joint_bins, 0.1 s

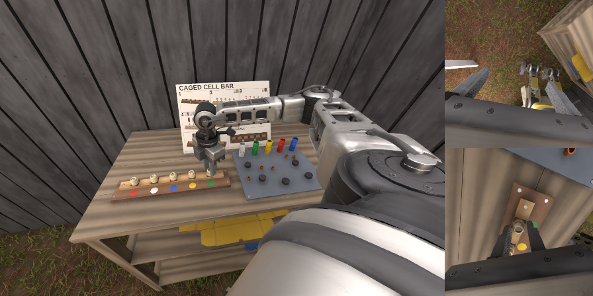R joints 82 65 -90 112 -96 84 -40, 401 -284 47, 0 0 -100, -100 3 0, 30. L joints -4 127 25 107 131 -95 29, 340 331 318, 0 0 -100, 0 -100 0, 110. Torso joints 410. Base. Head -44 38. Camera 102 -60 437, 57 -54 -62, -69 -72 0

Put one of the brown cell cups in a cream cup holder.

128 128 128 128 128 128 128 69 128 128 128 128 128 128 128 255 128 128 128 128 128 128
